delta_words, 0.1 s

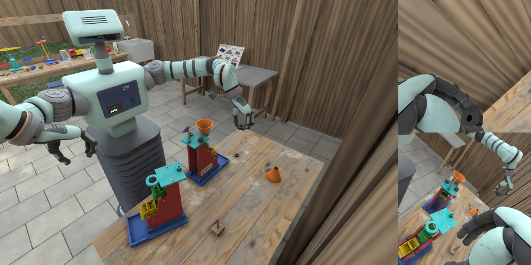R -304 306 333, -8 100 5, 75 3 66, 34, tips 13 16 104, 20 63 105, 6 62 105. L 152 411 599, -1 100 0, -76 0 65, 22, tips 13 -21 105, 20 -55 105, 5 -56 105. Base. Camera 867, -2 59 81, 100 3 0

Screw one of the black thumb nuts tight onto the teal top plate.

R right 0 open 1t500500500i500500500m500500500 L left 44 down 14 near 9 tipaway 0 close 15t501484496i499509497m500507498 B500500500
